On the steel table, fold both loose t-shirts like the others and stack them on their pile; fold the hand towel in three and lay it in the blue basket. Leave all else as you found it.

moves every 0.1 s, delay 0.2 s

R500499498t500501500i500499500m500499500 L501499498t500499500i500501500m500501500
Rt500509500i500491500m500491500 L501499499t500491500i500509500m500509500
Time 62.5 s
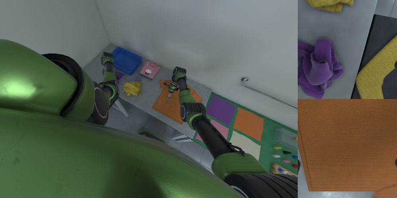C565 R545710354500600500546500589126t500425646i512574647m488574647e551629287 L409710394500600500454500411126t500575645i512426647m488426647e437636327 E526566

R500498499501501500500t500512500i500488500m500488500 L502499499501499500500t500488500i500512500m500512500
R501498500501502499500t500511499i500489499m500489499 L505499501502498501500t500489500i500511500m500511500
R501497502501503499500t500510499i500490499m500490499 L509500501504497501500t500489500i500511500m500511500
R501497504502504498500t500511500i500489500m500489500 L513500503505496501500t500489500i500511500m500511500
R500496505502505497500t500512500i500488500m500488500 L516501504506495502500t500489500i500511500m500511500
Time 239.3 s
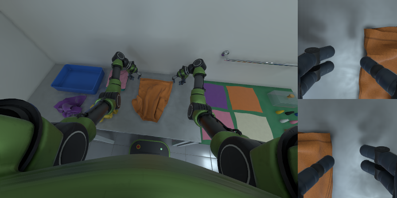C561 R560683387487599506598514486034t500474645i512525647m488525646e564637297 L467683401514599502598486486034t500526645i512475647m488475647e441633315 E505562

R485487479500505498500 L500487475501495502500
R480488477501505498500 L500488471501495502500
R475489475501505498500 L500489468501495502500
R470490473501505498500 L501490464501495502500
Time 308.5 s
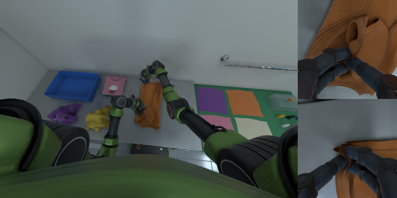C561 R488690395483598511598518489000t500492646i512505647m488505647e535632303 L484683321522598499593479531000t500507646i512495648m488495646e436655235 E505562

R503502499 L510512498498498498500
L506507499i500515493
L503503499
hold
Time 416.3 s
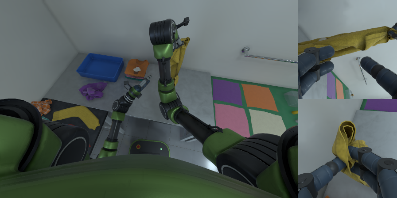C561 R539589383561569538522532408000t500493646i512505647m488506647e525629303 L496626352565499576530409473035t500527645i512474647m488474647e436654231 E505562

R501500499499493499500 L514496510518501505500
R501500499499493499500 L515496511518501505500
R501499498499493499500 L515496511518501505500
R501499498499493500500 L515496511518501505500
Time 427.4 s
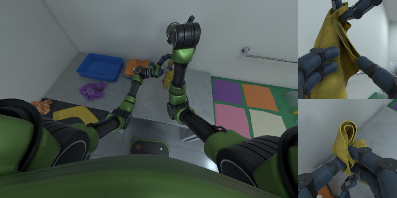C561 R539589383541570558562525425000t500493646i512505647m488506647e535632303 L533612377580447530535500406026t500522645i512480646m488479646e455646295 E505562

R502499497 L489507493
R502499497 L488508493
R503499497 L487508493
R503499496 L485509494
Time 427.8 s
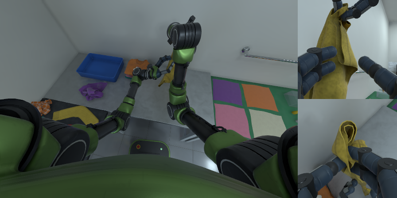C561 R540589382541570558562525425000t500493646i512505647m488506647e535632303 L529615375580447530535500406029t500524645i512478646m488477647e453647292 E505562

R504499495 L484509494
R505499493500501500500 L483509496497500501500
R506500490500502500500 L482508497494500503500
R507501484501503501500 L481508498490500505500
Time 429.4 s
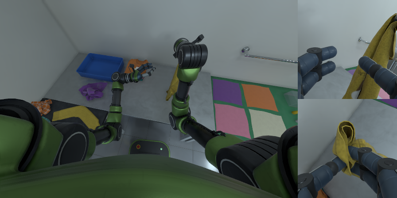C561 R546600366542575552548530418000t500493646i512505647m488506647e539644288 L499627376588489547541466415030t500524645i512478646m488477647e441653279 E505562

R501552500499505506500 L479505501485500508500
R501554501499505506500 L481505501485499508500
R501554501498505506500 L482506501484499508500
R501551501498505506500 L485506501484499508500
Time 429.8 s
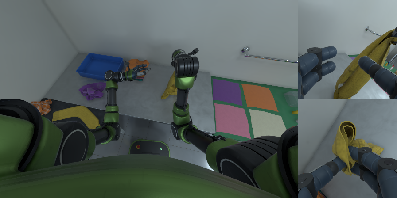C561 R547617366539578548541532415000t500493646i512505647m488506647e543651274 L491629376588506547545456422030t500524645i512478646m488477647e439653280 E505562

R501548502498504506500 L487507501484500509500
R500545504499503506500 L491508500485500509500
R500544508499502506500 L493508500485499509500
R499543512498501506500 L496509500485498509500
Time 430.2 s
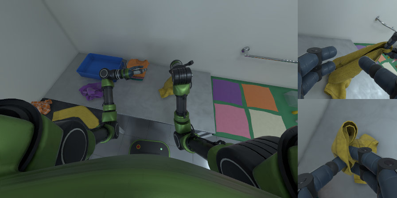C561 R547635367536582544534533412000t500493646i512505647m488506647e545654264 L486632377586524545551447432030t500524645i512478646m488477647e438652282 E505562

R499543516498500506500 L499509501485496509500
R499542519498500505500 L501511503485495510500
R499542522498500505500 L503512506485494511500
R498540524498500506500 L504512509486494511500
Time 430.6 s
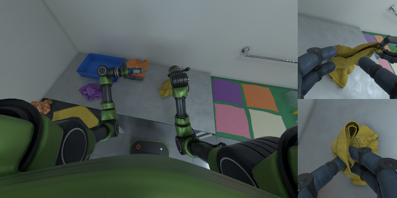C561 R546650372531585542530533410000t500493646i512505647m488506647e547655261 L485636378581541542559442443030t500524645i512477646m488477647e438652283 E505562

R498538526498501506500 L505513511486493511500
R499535526499501506500 L506514514486493511500
R499532525499500505500 L506514515486493511500
R499529523499499505500 L507514517487494511500
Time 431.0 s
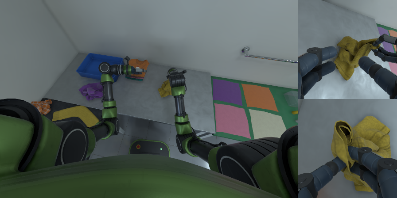C561 R546664381526588539527532409000t500493646i512505647m488506647e547654265 L486641381571558539570442458030t500524645i512477646m488477647e439651287 E505562

R499526523498499505500 L508514516488494510500
R499523523498499505500 L509513517489495510500
R499520522498499505500 L509513516489495509500
R499518521499499504500 L509512516490495508500
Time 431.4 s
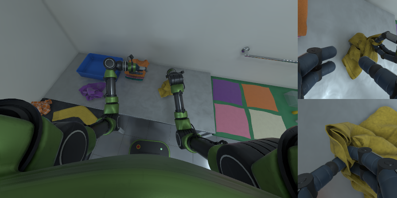C561 R545673388521590538526532409000t500493646i512505647m488506647e547653268 L488646386562571534579446470030t500524645i512477646m488477647e440648292 E505562

R500515520499499504500 L508511514491495507500
R500514519499499504500 L508510513492496507500
R500511518 L508509512493497506500
R499510516499500503500 L508509511493497506500
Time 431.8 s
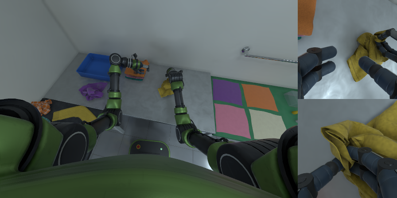C561 R545681396515592536525531408000t500493646i512505647m488506647e548650276 L491652392551581527586452483030t500524645i512477646m488477647e443644300 E505562

R499508514 L508508509494497505500
R500507512499500502500 L507507508495497504500
R500506511500499502500 L506505506496498504500
R500505508500499502500 L505504505497498503500
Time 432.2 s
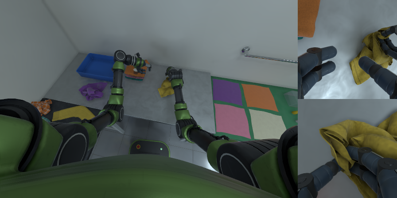C561 R545684402512593534524531408000t500493646i512505647m488506647e548648281 L494655396545587522589457490030t500524645i512477646m488477647e445642304 E505562

R500503507 L504503504497499502500
R500502504500500501500 L503502502498499501500
R500501502 L502501501499499501500
R500500501 L501500500
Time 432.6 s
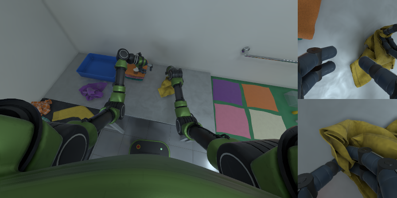C561 R545686405510593534525531408000t500493646i512505647m488506647e548646284 L495657398541589519591459493030t500524645i512477646m488477647e447640306 E505562

hold
R500500500500500500500
hold
hold
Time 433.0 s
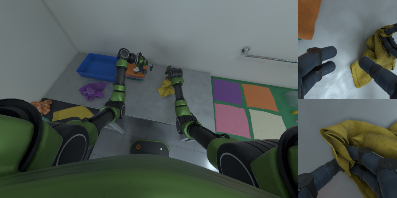C561 R545687406510594534524531408000t500493646i512505647m488506647e548646285 L496657398541589519591460494030t500524645i512477646m488477647e447640307 E505562

R500499499
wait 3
Rt500517491i500486493m500486493
Rt500507495i500496496m500496496
Rt500490499i500511499m500511499
Rt500481500i500519499m500518499
Rt500480501i500520500m500520500
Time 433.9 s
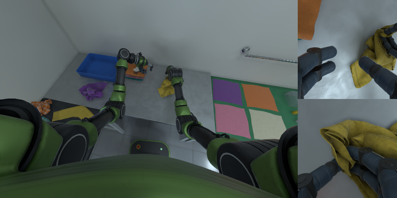C561 R545687406510594534524530408000t500491644i512508646m488508646e548646285 L496657398541589519591460494030t500524645i512477646m488477647e447640306 E505562

Rt500488501i500514500m500517500
Rt500496500i500506500m500512500
hold
hold
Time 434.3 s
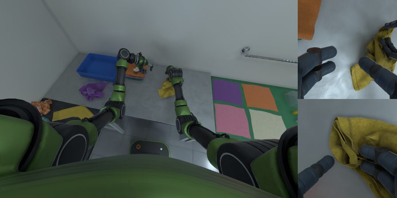C561 R545687406510594534524530408036t500473645i512526646m488527646e548646285 L496657398541589519591460494030t500524645i512477646m488477647e447640306 E505562

R500499500i500499500m500502501
Rm500500501
R500499501m500499501
R500499502m500498501
R501498503m500498500
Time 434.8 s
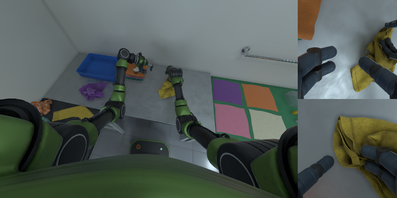C561 R545687406510594534524530408038t500473645i512526646m488531646e548646285 L496657398541589519591460494030t500524645i512477646m488477647e447640306 E505562

R501498504m500497500
R501497505m500497500
R501495506500498500500m500497500
R502490508498493498500
